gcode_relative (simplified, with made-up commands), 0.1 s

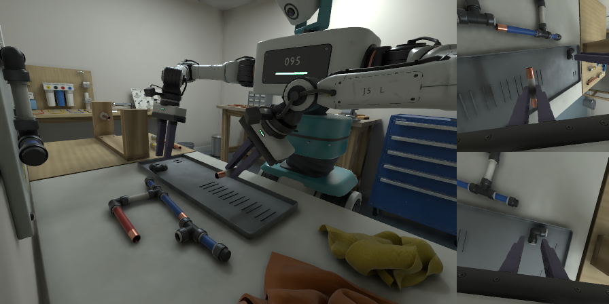R 383 -312 65, 18 2 -98, 10 -100 0, 37. L 336 -22 87, 1 -64 -77, 0 -77 64, 14. Base. Camera 715 339 282, -68 -68 -27, -72 69 5

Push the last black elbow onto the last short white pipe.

T2 G91 G1 X0.0 Y0.0 Z0.0 A0.0 B0.0 C0.0 S0.4
